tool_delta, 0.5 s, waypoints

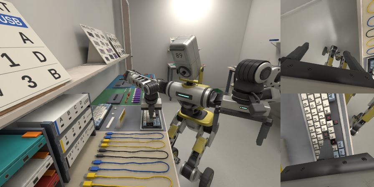R 50 394 675, 2 95 32, 100 0 -4, 0. L 305 285 356, 0 100 0, -82 0 57, 110. Base. Camera 1239, -1 35 94, 100 4 0

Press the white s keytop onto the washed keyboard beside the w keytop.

R505496482497501510526 L501500501500500500500 B500500500
